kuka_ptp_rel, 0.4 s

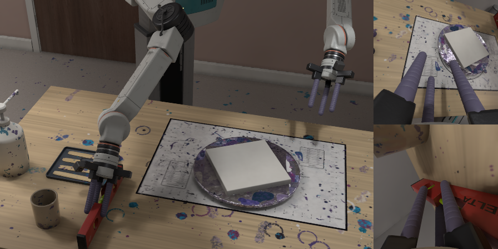R joints 93 3 -59 65 -70 24 1, 759 -723 34, 54 -53 -65, -75 5 -66, 34. L joints 96 31 74 75 105 35 0, 824 19 158, 46 -61 -64, -50 -78 38, 58. Torso joints 704. Camera 1768 -1075 1063, -69 44 -58, 53 85 2

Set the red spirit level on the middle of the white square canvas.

R: PTP_REL {A1 1.51, A2 -0.94, A3 -0.57, A4 1.55, A5 -1.55, A6 0.78, A7 0.67}
R: GRIP(17.1)
L: PTP_REL {A1 0.17, A2 0.15, A3 0.00, A4 0.21, A5 -0.03, A6 0.05, A7 0.09}
SET_torso({t1 -1.4})
